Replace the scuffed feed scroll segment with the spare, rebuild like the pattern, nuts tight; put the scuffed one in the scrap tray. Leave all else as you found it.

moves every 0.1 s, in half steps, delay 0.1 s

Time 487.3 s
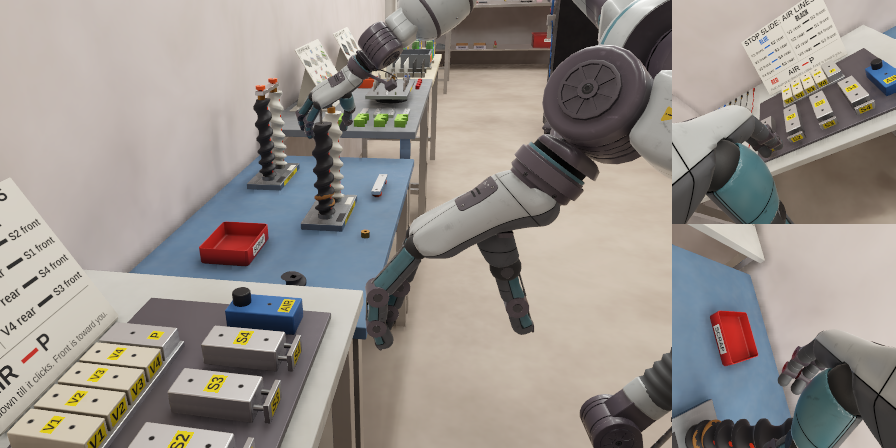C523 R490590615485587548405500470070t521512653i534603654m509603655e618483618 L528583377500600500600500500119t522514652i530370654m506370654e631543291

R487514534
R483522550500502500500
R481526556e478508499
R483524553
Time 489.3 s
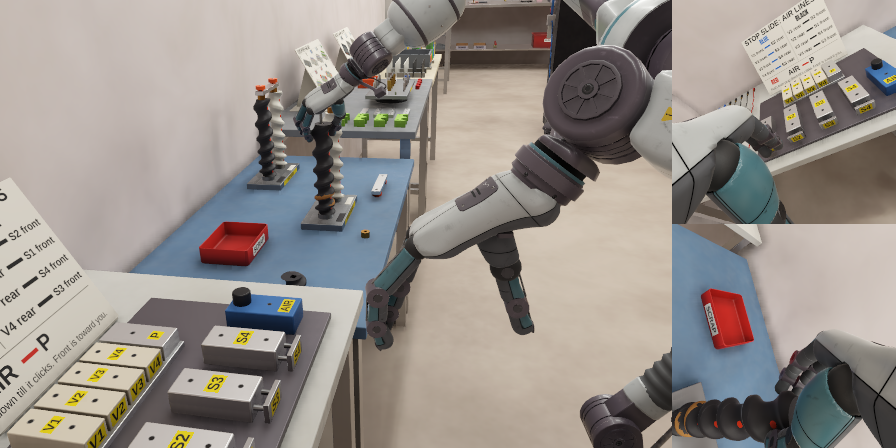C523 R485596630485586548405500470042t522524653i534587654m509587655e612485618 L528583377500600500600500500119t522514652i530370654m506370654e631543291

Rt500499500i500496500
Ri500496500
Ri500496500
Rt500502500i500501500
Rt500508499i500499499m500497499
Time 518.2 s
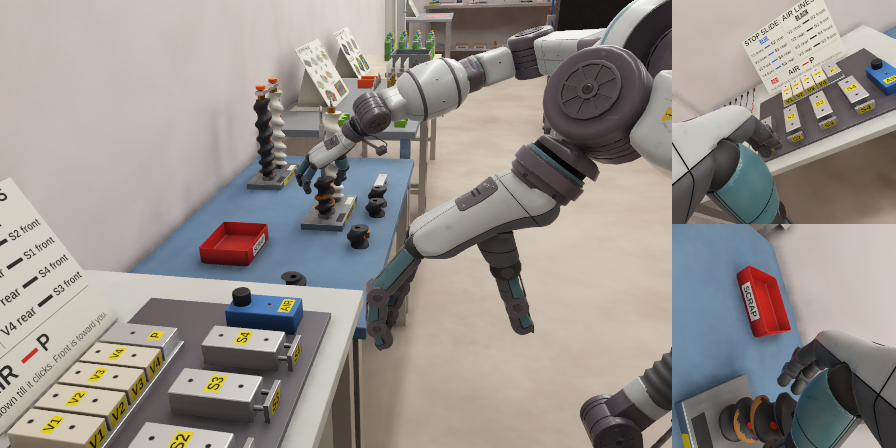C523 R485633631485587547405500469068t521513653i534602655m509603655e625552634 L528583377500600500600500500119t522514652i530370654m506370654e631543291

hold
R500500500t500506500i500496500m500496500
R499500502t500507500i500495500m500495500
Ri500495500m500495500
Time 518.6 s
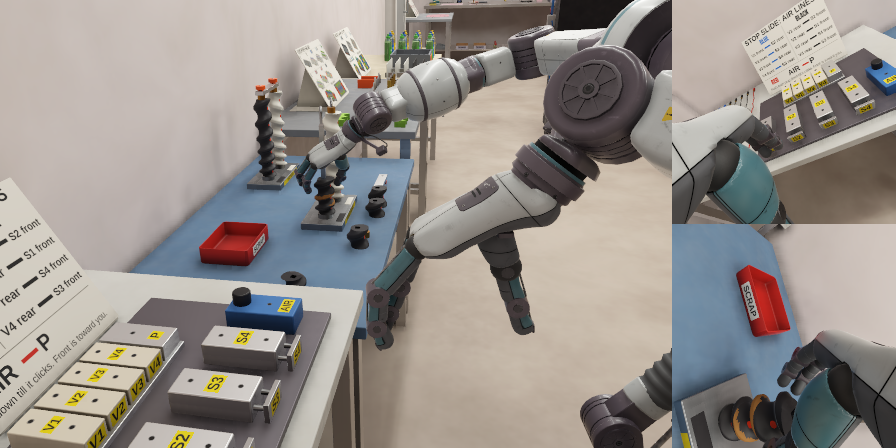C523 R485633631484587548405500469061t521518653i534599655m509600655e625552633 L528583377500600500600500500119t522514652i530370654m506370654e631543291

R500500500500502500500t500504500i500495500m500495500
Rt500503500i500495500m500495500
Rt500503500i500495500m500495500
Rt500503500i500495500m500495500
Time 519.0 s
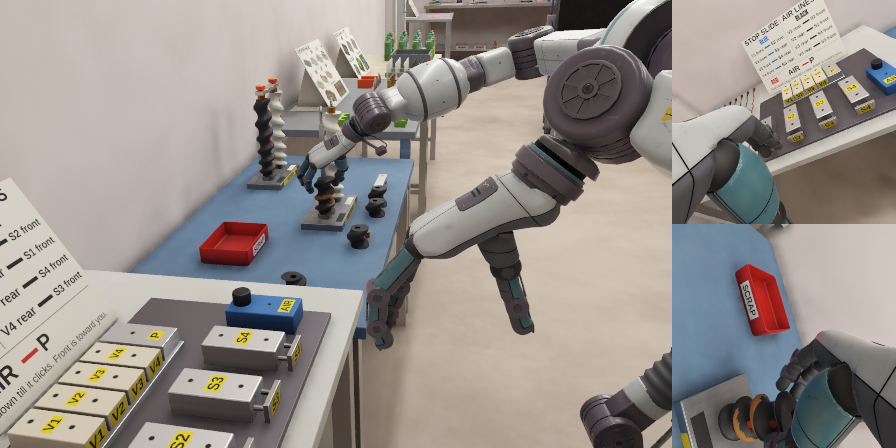C523 R485633631485587548405500470051t521522653i534593655m509593655e625552633 L528583377500600500600500500119t522514652i530370654m506370654e631543291

Rt500503500i500495500m500495500
Rt500503500i500495500m500495500
Rt500499500i500495500m500495500
Ri500495500m500500499
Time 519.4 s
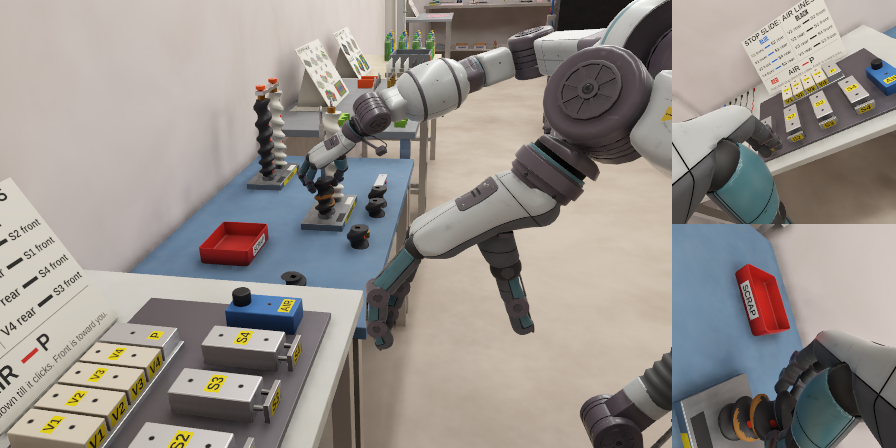C523 R485633631485587548405500470044t521523653i534587655m509589655e625552633 L528583377500600500600500500119t522514652i530370654m506370654e631543291

Ri500495500m500501500
Ri500495500
Rt500504500i500499500m500498500
Rt501510499i499498499m500495499
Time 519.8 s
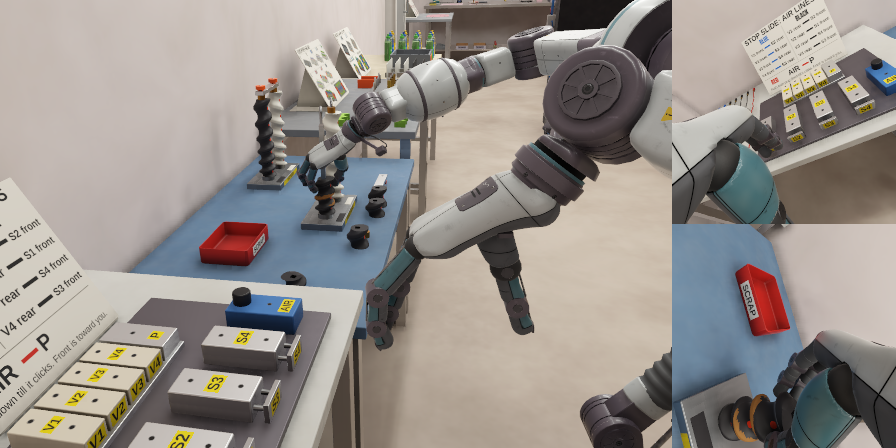C523 R485633631485587548405500470043t521522653i534583655m509589655e625552633 L528583377500600500600500500119t522514652i530370654m506370654e631543291

Rt501515498i499496498m499493498
Ri499494498m499493498
Rt500513498i499492498m500491498
hold
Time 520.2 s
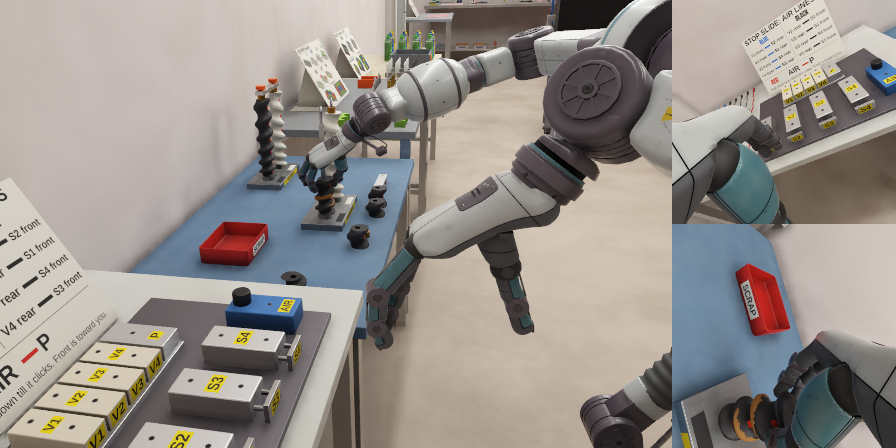C523 R485633631485587548405500470038t522526653i534582654m509587654e625552634 L528583377500600500600500500119t522514652i530370654m506370654e631543291

R500496500i499493499
R500476500i499494499
R500448500
R500416500
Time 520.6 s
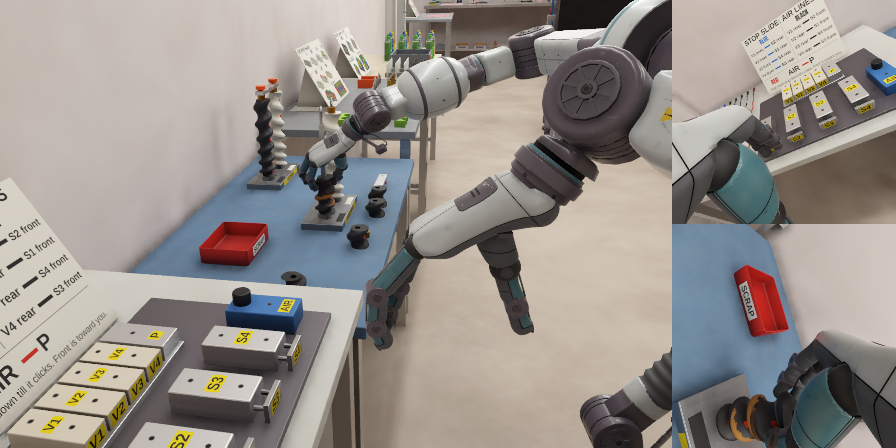C523 R485628631485587548405499470038t522526653i534582654m509587655e626550634 L528583377500600500600500500119t522514652i530370654m506370654e631543291

R500396500
R498388499
R497388501
R497386501
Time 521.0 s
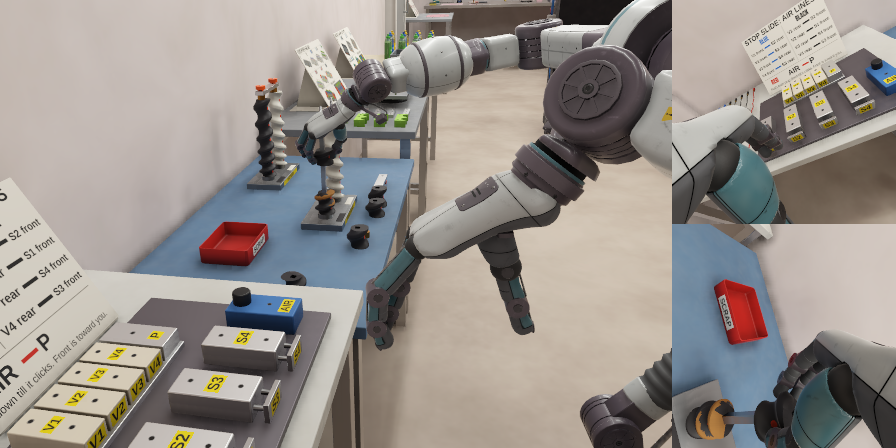C523 R485606631484586548405499470038t522526653i534582654m509587655e629545635 L528583377500600500600500500119t522514652i530370654m506370654e631543291

R497386501
R497386501501500498500
R497386501
R498392499
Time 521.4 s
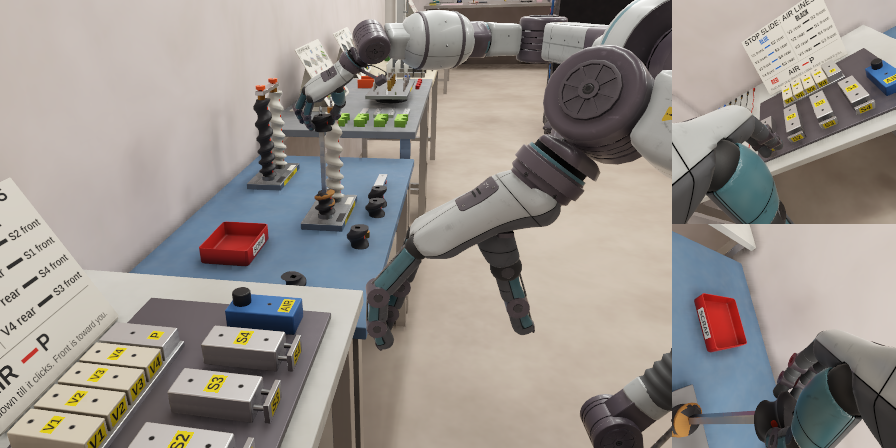C523 R485586631485586548405500470037t522526653i534582654m509587655e629543635 L528583377500600500600500500119t522514652i530370654m506370654e631543291

R501400498
R505422499
R513448498
R536480493
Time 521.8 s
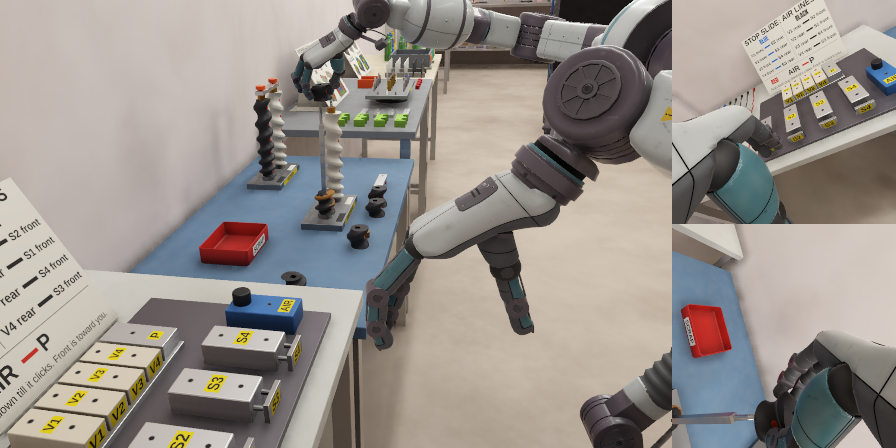C523 R487566630485586548405500470037t522526653i534582654m509587655e627542634 L528583377500600500600500500119t522514652i530370654m506370654e631543291

R557504489
R573536487
R574562485e583464504
R558586487e564474500
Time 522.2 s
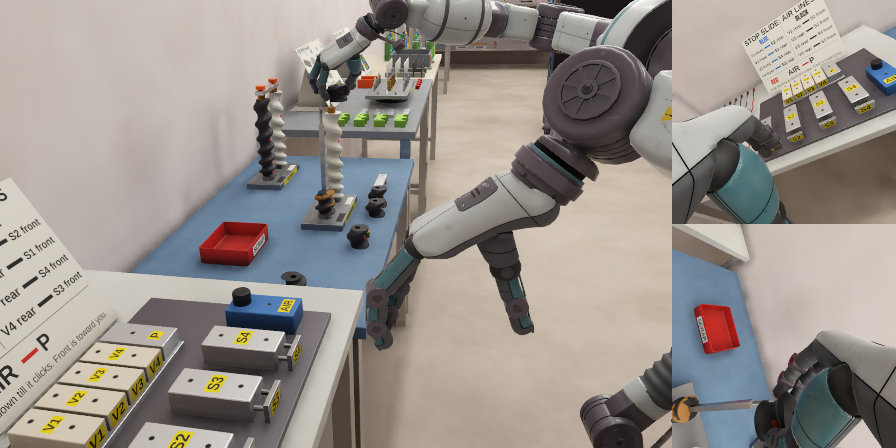C523 R498570628485586549405500470037t522526653i534582654m509587655e638537635 L528583377500600500600500500119t522514652i530370654m506370654e631543291

R537602492e542484499
R526608494e526490499
R526610494498498499500
R526606494
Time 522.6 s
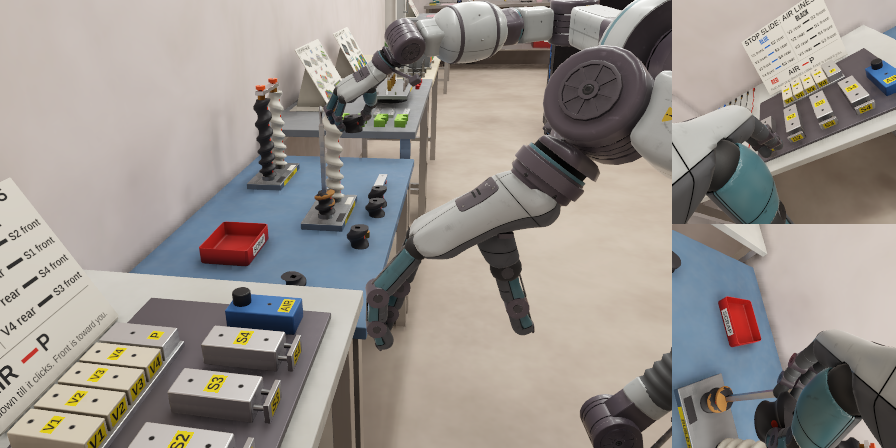C523 R507595626485586548405500470037t522526653i534582654m509587655e649532635 L528583377500600500600500500119t522514652i530370654m506370654e632543291

R527606493
R527606493
R526606494
R525608496
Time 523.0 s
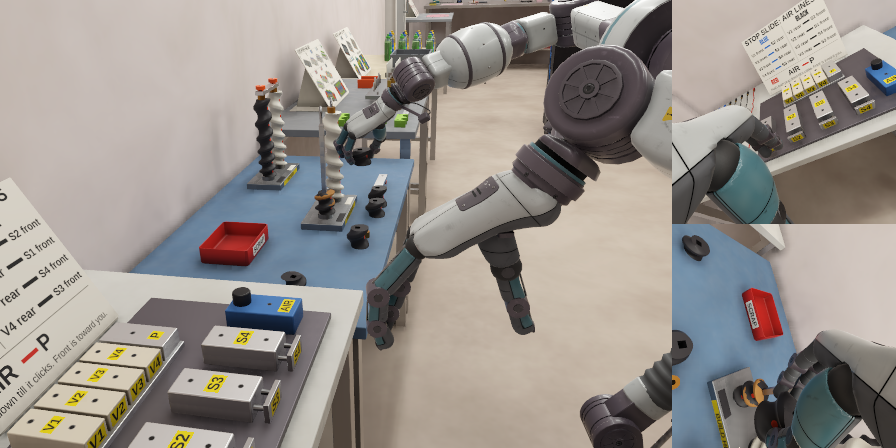C523 R512617625485586548405500469037t522526653i534582654m509587655e649532635 L528583377500600500600500500119t522514652i530370654m506370654e631543291

R526606494
R524604495
R518598497
R511580497
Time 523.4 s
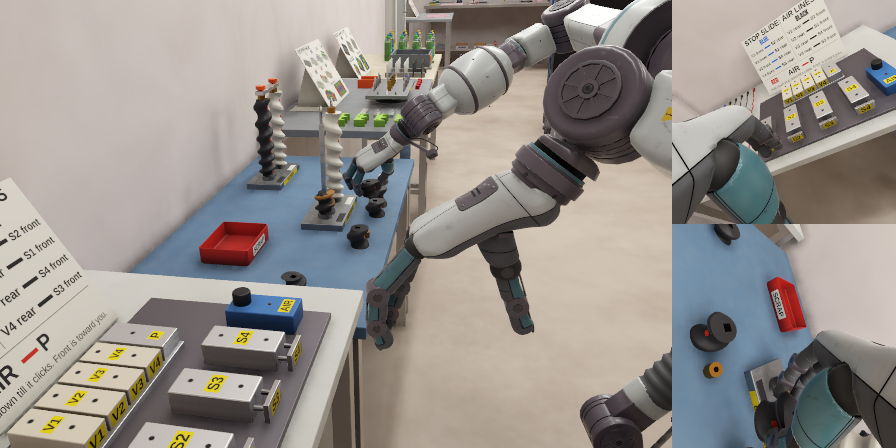C523 R517639624485586548405500469037t522526653i534582654m509587655e645536636 L528583377500600500600500500119t522514652i530370654m506370654e631543291

R504558498
R501530498
Rt499512498
hold
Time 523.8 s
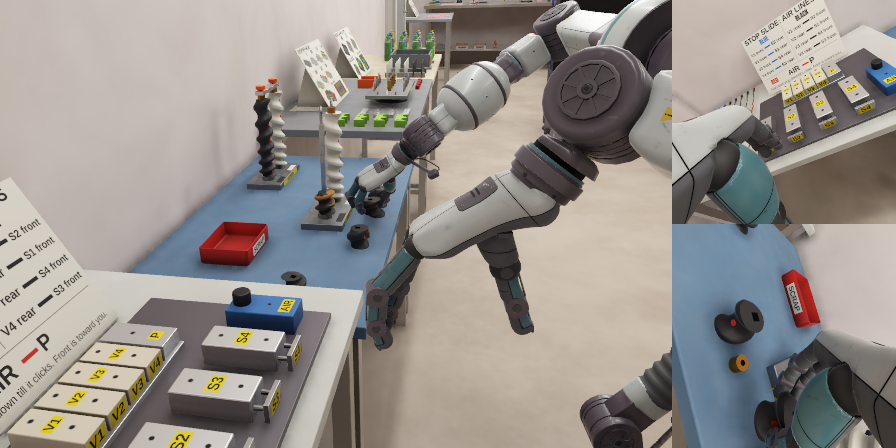C523 R517647624485587548405500469037t522526653i534582654m509587655e643539636 L528583377500600500600500500119t522514652i530370654m506370654e631543291

hold
R502522501502498504500
R504544500504496509500
R504552498502496508500
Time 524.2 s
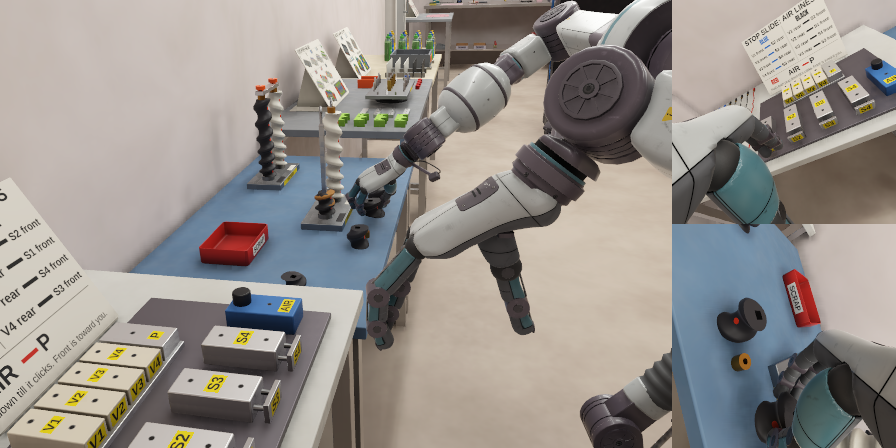C523 R518652624481585549405498468037t521526653i534582654m509587655e642540636 L528583377500600500600500500119t522514652i530370654m506370654e631543291

R503542499
R500524500
R501508498502500501500
hold
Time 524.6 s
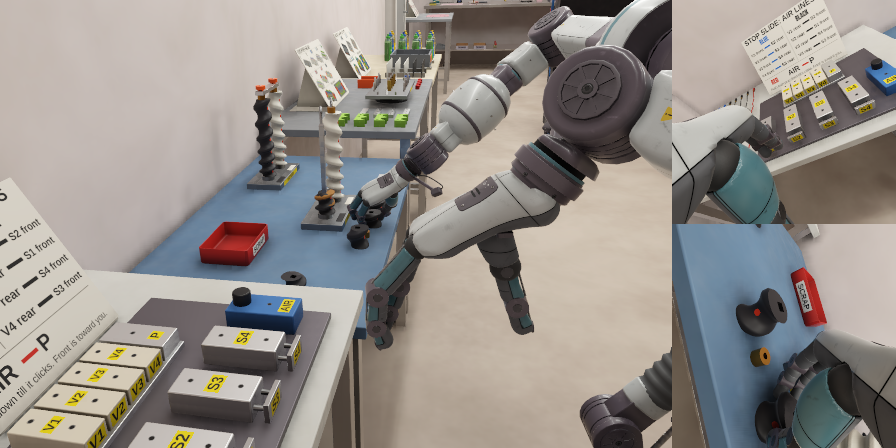C523 R518657624479585549406496467037t520526653i534581654m509587655e640543636 L528583377500600500600500500119t522514652i530370654m506370654e631543291

hold
Rt501509499i499496499m500494498
Rt500503500i500499500m500498500
Rt500499500i500501500m500501500
hold
Rt500499500i500501500m500501500
Ri500501500m500501500
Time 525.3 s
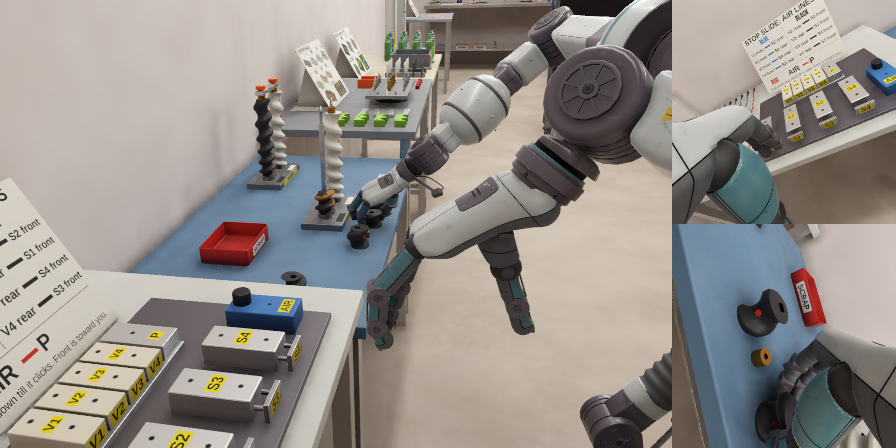C523 R518657624479584549406496467041t520524653i534583655m509589655e640543636 L528583377500600500600500500119t522514652i530370654m506370654e631543291

Rt500497500i500503500m500503500
Rt501493500i500509500m500508499
Rt501488500i500515500m500510499
Rt501489500i500516500m500511499
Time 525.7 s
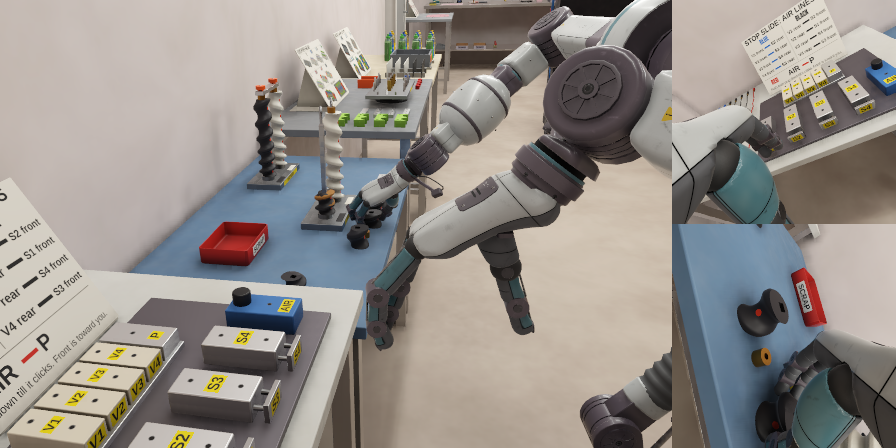C523 R518657624479584549406496467055t521518653i534592655m509596654e640543636 L528583377500600500600500500119t522514652i530370654m506370654e631543291

Rt500494500m500506500
Rt500499500
Rt500502500
hold
R501498498
R507492483
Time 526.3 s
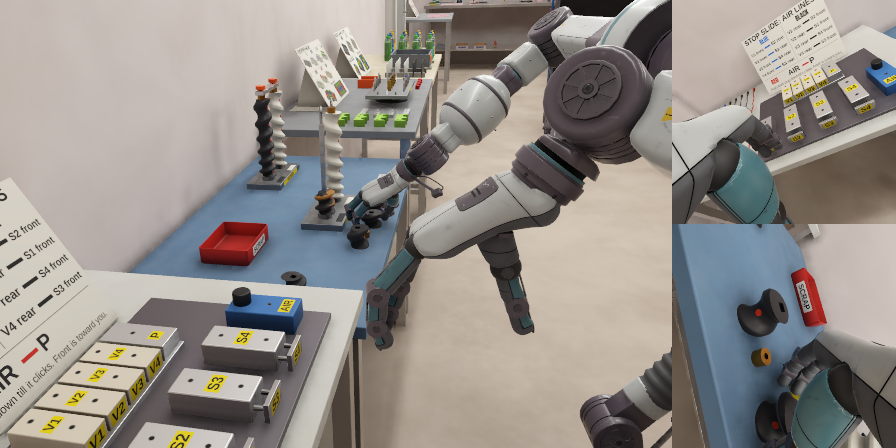C523 R518657624479584549406496467068t521513653i534602655m509602654e640543636 L528583377500600500600500500119t522514652i530370654m506370654e631543291

R514484464
R521466448
R517450443
R489442455498500499500
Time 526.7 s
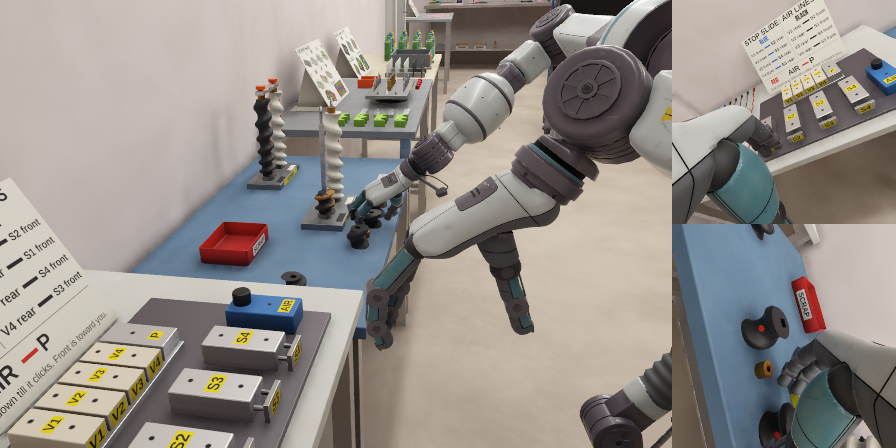C523 R520654617479584549406496467068t521514653i534602655m509602654e642541636 L528583377500600500600500500119t522514652i530370654m506370654e631543291

R455446474498500496500
R427458499499502495500
R409468514499502495500
R400470521498502496500
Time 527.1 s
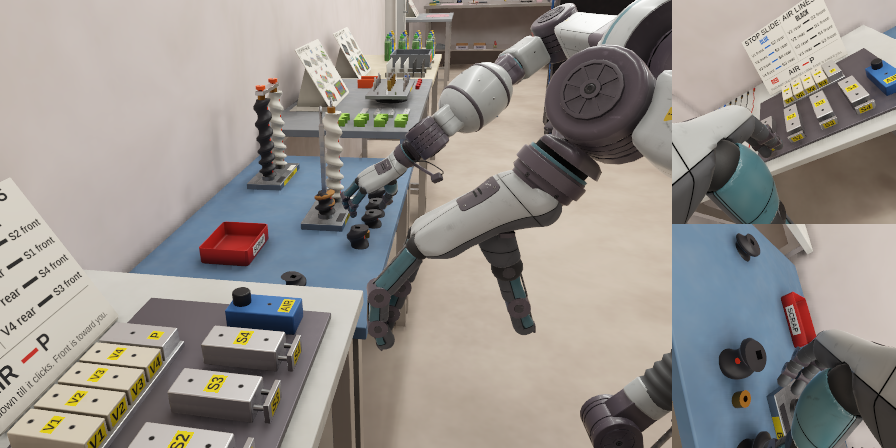C523 R511642612482585549405498468068t521514653i534602655m509602654e637544635 L528583377500600500600500500119t522514652i530370654m506370654e631543291

R401470523498502496500e437534493
R414480536
R423490553
R450510559500500500500
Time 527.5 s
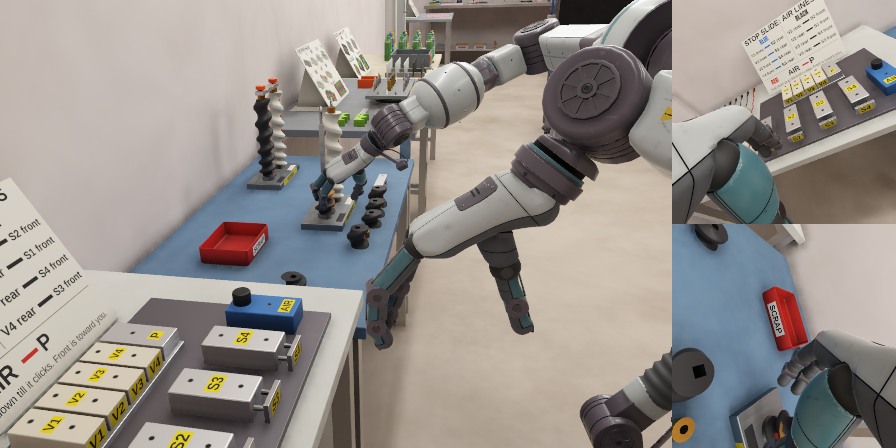C523 R492637618484587548405500469068t521514653i534602655m509602654e625550634 L528583377500600500600500500119t522514652i530370654m506370654e631543291

R473520558
R485522549
R491518536
R495510520
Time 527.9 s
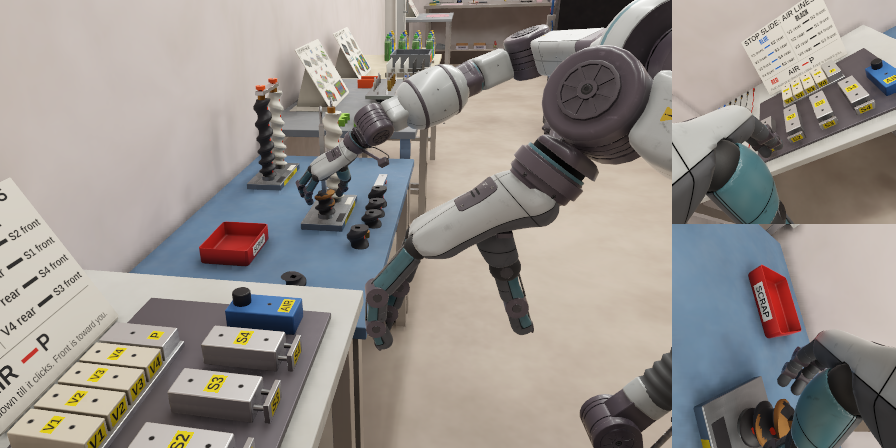C523 R486641629485587547405500469068t521514653i534602655m509602654e622552633 L528583377500600500600500500119t522514652i530370654m506370654e631543291

hold
hold
hold
R502502501t500502500i500498500m500498500
R500504500t500506500i500495500m500495500
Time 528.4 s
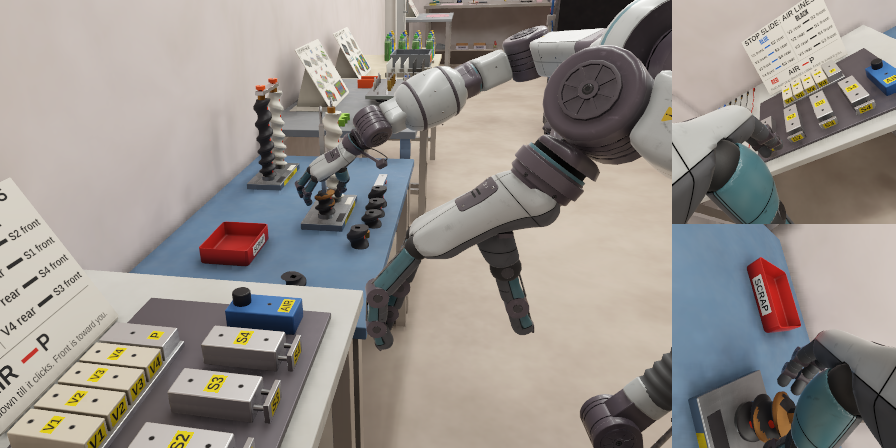C523 R485641631484587548405500469068t521514653i534602655m509602654e622552633 L528583377500600500600500500119t522514652i530370654m506370654e631543291

R500502500
Rt500505500i500495500m500495500
Rt500504500i500495500m500495500
Rt500504500i500495500m500495500
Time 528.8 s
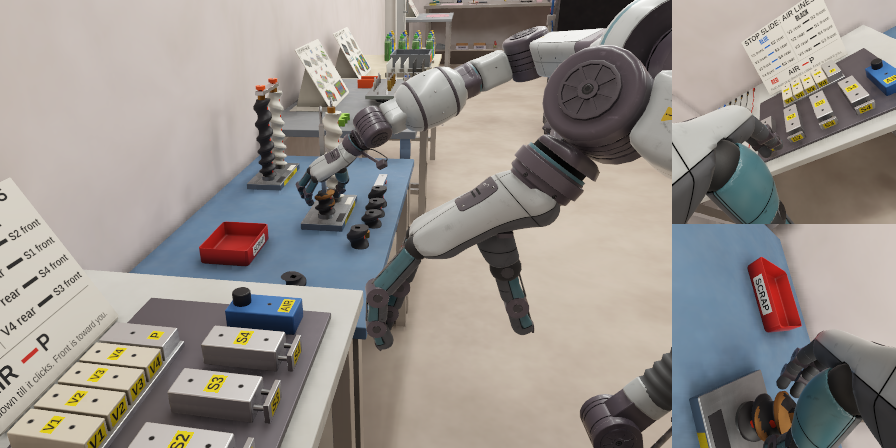C523 R485642631484586548405500469056t521519653i534596655m509596654e622552633 L528583377500600500600500500119t522514652i530370654m506370654e631543291

Ri500495500m500495500
Rt500499500i500495500m500495500
Ri500495500m500495500
Ri500495500m500495500
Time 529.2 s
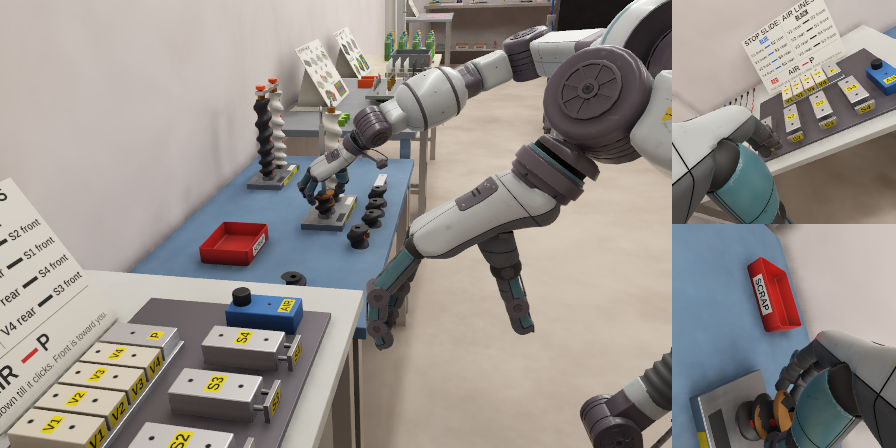C523 R485642631484586548405500469049t521521653i534591655m509591654e622552633 L528583377500600500600500500119t522514652i530370654m506370654e631543291

Ri500495500m500495500
Ri500495500m500501500
Rt500502500i500499500m500499500
Rt501507500i499498500m500497499
